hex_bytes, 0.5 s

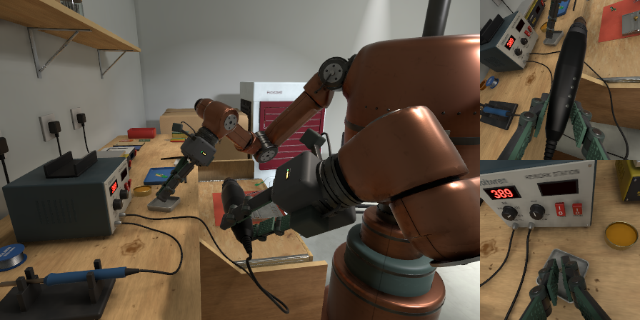R -206 299 656, -59 74 -31, -46 1 89, 8. L 6 234 384, -60 63 50, 77 61 15, 37. Camera 449, 0 29 96, 100 -1 0

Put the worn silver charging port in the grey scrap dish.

7D7802833800800800F0E800800800800800800CD5
